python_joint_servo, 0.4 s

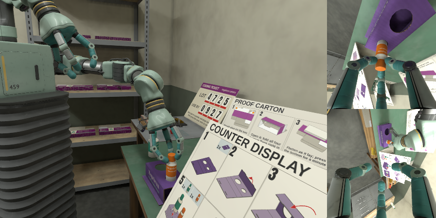R joints 117 33 -84 114 -124 105 -136, 505 -92 390, 51 14 -85, 85 7 52, 54, tips 0 -35 146, 30 17 146, -30 17 147. L joints 87 8 -94 52 -123 72 139, 732 36 128, 43 -13 -89, -29 92 -27, 22, tips 0 17 147, 17 -9 147, -17 -10 146. Torso joints 364. Base. Camera 956 -517 413, -41 88 -22, 90 43 3
right.servo_j([2.043, 0.583, -1.473, 1.997, -2.157, 1.827, -2.375])
right.gripper.move(0.054)
right.move_thumb(0.000, -0.035, 0.146)
right.move_index(0.030, 0.017, 0.146)
right.move_middle(-0.030, 0.017, 0.147)
left.servo_j([1.523, 0.143, -1.648, 0.913, -2.145, 1.250, 2.423])
left.gripper.move(0.022)
left.move_thumb(0.000, 0.017, 0.147)
left.move_index(0.017, -0.009, 0.147)
left.move_middle(-0.017, -0.010, 0.146)
torso.move(0.364)
base.move(0.000, 0.000, 0.000)

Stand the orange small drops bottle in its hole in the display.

right.move_index(0.030, 0.018, 0.146)
right.move_middle(-0.031, 0.017, 0.147)
left.servo_j([1.455, 0.126, -1.647, 0.864, -2.161, 1.188, 2.427])
left.gripper.move(0.007)
left.move_thumb(0.001, 0.007, 0.143)
left.move_index(0.004, 0.000, 0.140)
left.move_middle(-0.010, -0.006, 0.143)
